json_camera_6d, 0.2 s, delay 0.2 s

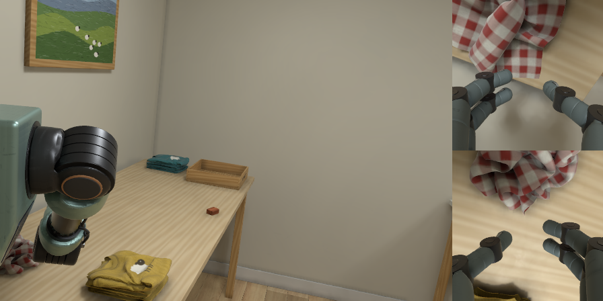R -512 220 1248, -35 89 29, -9 -34 94, 33, tips 0 -26 146, 12 25 147, -12 25 147. L -757 198 1196, -13 94 33, 6 34 -94, 33, tips 0 26 145, 12 -25 147, -12 -25 147. Base. Camera 646, 12 -97 -19
{"right": {"position": [-0.512, 0.220, 1.248], "rotation": [-0.933, -0.302, -0.196, -0.088, -0.336, 0.938], "gripper": 0.033, "thumb": [0.000, -0.026, 0.146], "index": [0.012, 0.025, 0.147], "middle": [-0.012, 0.025, 0.147]}, "left": {"position": [-0.757, 0.198, 1.196], "rotation": [0.989, 0.106, 0.104, 0.063, 0.338, -0.939], "gripper": 0.033, "thumb": [0.000, 0.026, 0.145], "index": [0.012, -0.025, 0.147], "middle": [-0.012, -0.025, 0.147]}, "base": [0.000, 0.000, 0.000]}

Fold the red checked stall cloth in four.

{"right": {"position": [-0.522, 0.244, 1.257], "rotation": [-0.935, -0.260, -0.242, -0.155, -0.315, 0.936], "gripper": 0.031, "thumb": [0.000, -0.025, 0.146], "index": [0.012, 0.024, 0.147], "middle": [-0.012, 0.024, 0.147]}, "left": {"position": [-0.765, 0.224, 1.200], "rotation": [0.984, 0.137, 0.110, 0.062, 0.315, -0.947], "gripper": 0.031, "thumb": [0.000, 0.025, 0.145], "index": [0.012, -0.024, 0.147], "middle": [-0.012, -0.024, 0.147]}, "base": [0.000, 0.000, 0.000]}
